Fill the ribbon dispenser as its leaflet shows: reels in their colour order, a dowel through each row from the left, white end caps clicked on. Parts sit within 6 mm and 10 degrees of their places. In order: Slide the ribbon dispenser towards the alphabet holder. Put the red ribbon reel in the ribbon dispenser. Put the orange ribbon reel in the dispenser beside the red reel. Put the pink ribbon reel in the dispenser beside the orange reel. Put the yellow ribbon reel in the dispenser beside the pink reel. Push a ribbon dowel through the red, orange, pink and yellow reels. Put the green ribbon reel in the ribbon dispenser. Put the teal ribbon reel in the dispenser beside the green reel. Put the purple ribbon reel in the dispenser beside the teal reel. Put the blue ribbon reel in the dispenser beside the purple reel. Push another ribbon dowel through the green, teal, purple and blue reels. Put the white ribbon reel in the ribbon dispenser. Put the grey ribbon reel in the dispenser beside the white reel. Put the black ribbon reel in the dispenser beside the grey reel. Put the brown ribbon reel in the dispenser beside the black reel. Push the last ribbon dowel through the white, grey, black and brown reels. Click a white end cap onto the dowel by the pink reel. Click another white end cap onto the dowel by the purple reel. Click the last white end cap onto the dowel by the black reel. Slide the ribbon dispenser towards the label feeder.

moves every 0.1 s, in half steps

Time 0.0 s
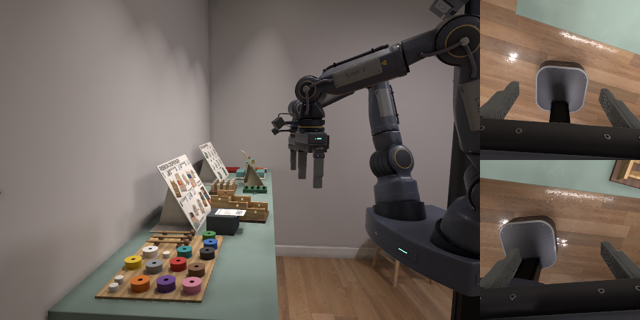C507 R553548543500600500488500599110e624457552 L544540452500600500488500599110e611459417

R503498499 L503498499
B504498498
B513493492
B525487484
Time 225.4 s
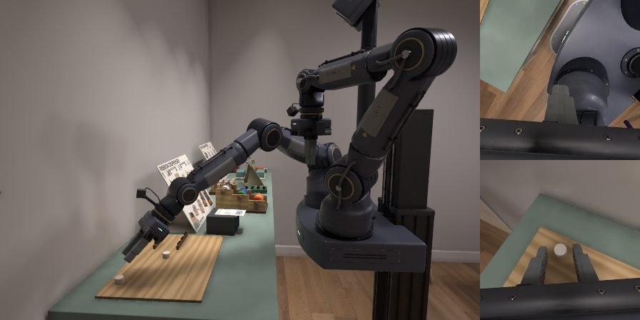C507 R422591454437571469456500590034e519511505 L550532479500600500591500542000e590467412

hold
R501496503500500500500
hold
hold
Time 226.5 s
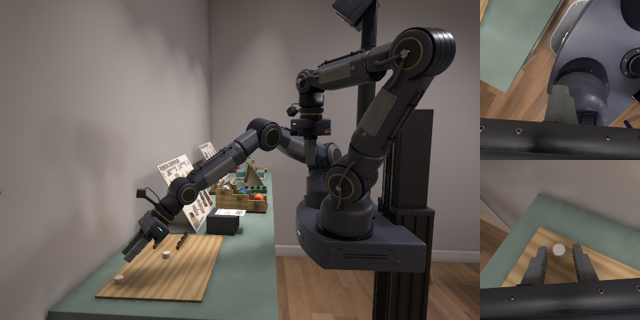C507 R422591454437571469456500590034e519511506 L550532479500600500591500542000e589467412

R499512497
R494528493
R492538492
R491540491
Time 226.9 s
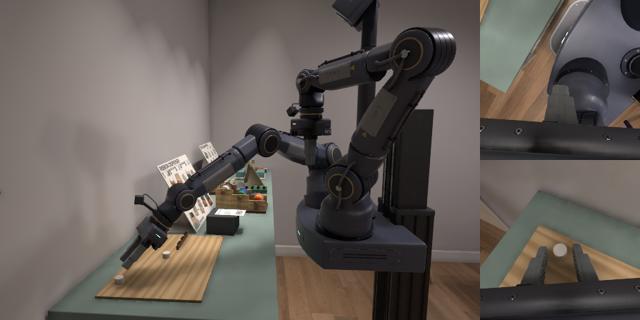C507 R420596453437571469456499590034e517517505 L550532479500600500591500542000e589467412

R490536493497498501500
R491530496
R493524497500500500500
R495522498
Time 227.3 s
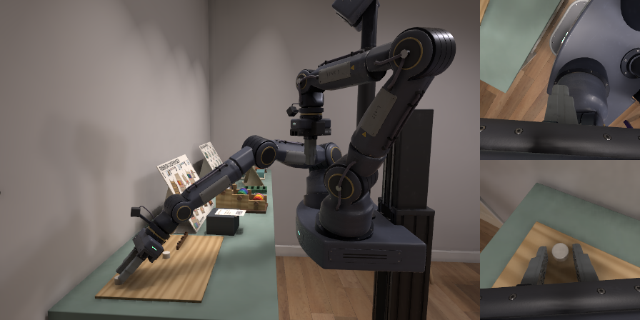C507 R418604451437571468455500589034e515526505 L550532479500600500591500542000e589467412

R496510498
hold
hold
R504498502500500500466
R502498501
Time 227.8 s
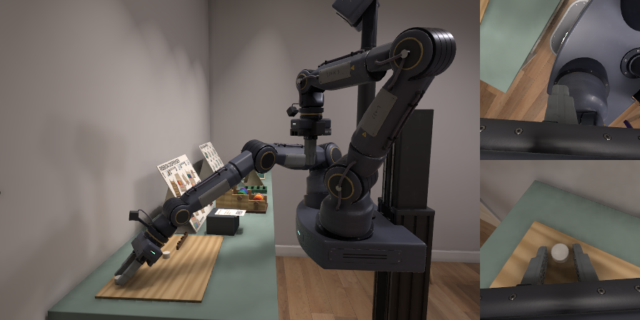C507 R417606451437571469455500589034e515528505 L550532479500600500591500542000e589467412

hold
hold
hold
hold
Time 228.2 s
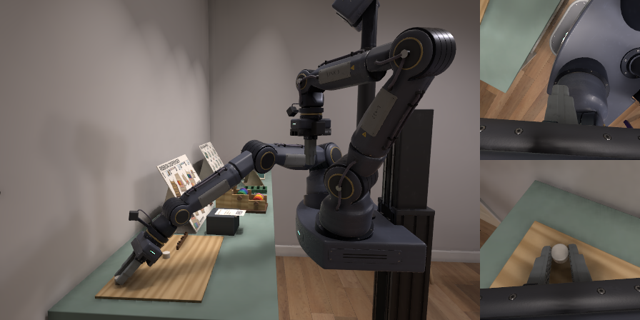C507 R417606451437571469455500589023e515529505 L550532479500600500591500542000e589467412

hold
hold
R501480503
R503460503
R510432513498502499500
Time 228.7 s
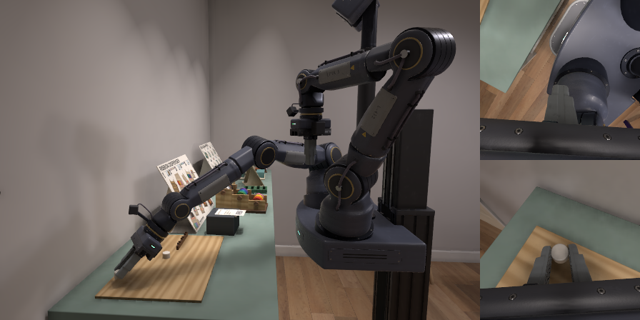C507 R417600451437571469455500589023e515525505 L550532479500600500591500542000e589467412

R520418529500506496500
R537420554503514488500
R554436581505522483500e544396504
R564452596505526478500e549402508
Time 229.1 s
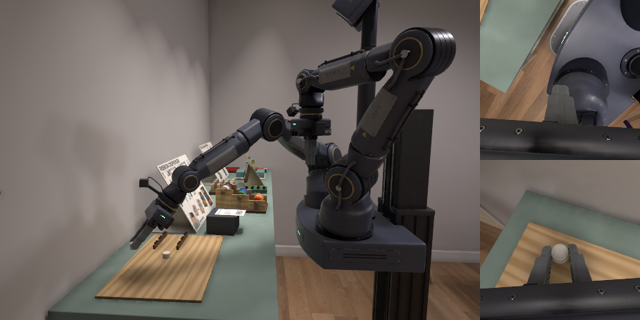C507 R426584464440577477466502594023e522503507 L550532479500600500591500542000e589467412

R571462606506528476500
R572468609504528476500
R572470609502528475500
R571470606501528474500
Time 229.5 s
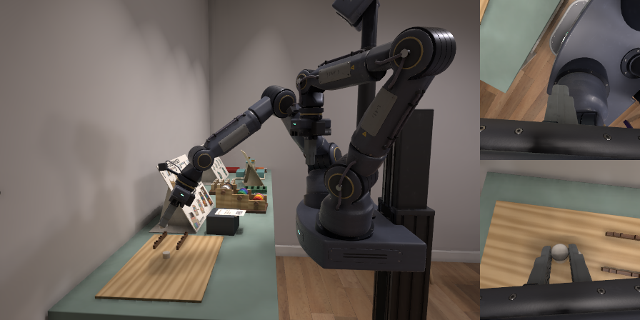C507 R442578487451587489486505599023e531485513 L550532479500600500591500542000e589466412

R573468607500530476500
R572470609498530475500
R573470607498530475500
R571470606495528476500
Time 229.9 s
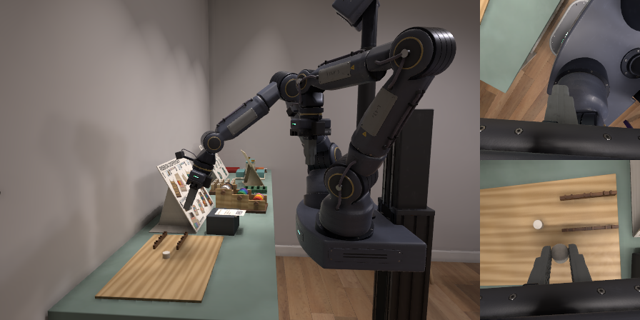C507 R457571509466594496509508599023e539471523 L550532479500600500591500542000e589466412

R571470606495528478500
R571470606493530477500
R573470607493530477500
R571470606490528478500
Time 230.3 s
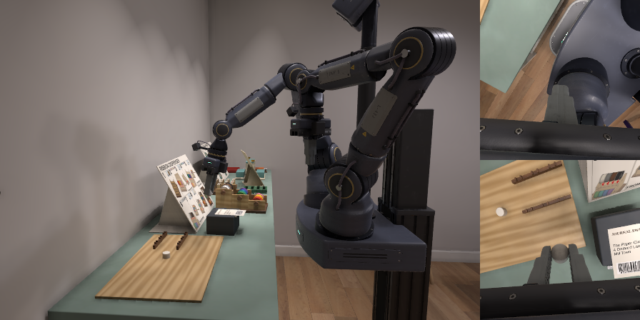C507 R473565531480598495531511594023e547462538 L550532479500600500591500542000e589466412

R568470602490528478500e535474564
R559474590491526481500
R551478573491522485500
R537484554494516489500
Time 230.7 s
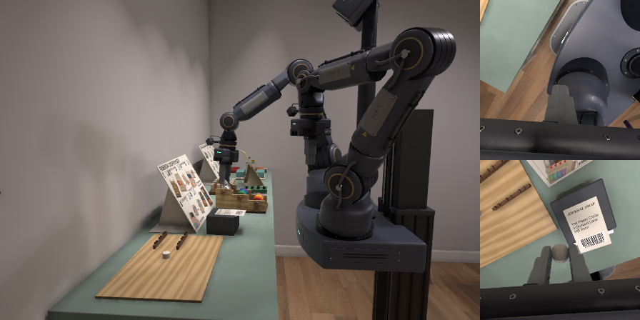C507 R485559549491599490549513586023e554457551 L550532479500600500591500542000e589467412

R523490537496510494500
R512496518499504497500
hold
R502498501
hold
